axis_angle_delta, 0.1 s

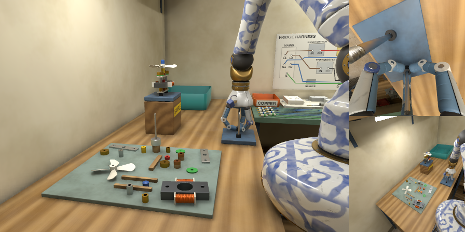R 336 -341 19, 0 -1 -100, 76 -65 1, 10, tips 0 -13 132, 12 7 132, -11 7 132. Base. Camera 211 558 290, 37 -90 -24, -92 -38 -1

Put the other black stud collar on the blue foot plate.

position: 0.0 0.0 -0.1; gripper: 0.9
base: 0.0 0.0 0.0
